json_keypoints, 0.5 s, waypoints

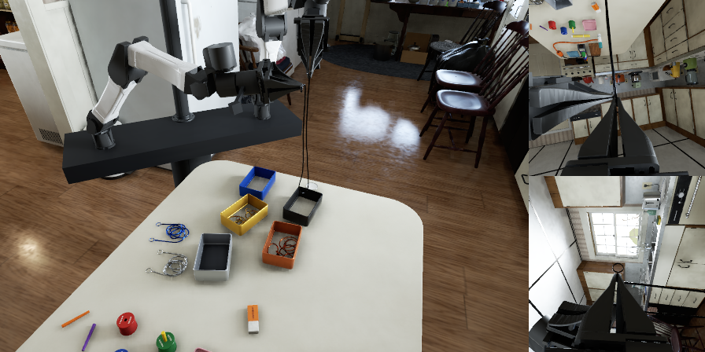R 587 154 397, 52 84 17, 0 20 -98, 2. L 538 212 404, 78 -49 -40, 55 83 5, 2. Camera 1220 -210 679, -74 33 -59, 40 92 2
{"right": {"points": [524.1, 53.7, 376.4, 586.5, 152.0, 407.7, 586.5, 156.4, 385.7]}, "left": {"points": [444.6, 270.9, 452.1, 543.8, 221.6, 404.4, 531.5, 203.0, 403.3]}}

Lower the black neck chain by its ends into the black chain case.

{"right": {"points": [543.8, 82.6, 340.2, 594.0, 175.0, 398.9, 599.8, 181.2, 380.8]}, "left": {"points": [458.0, 292.9, 451.1, 558.9, 248.9, 402.3, 549.5, 231.2, 402.9]}}
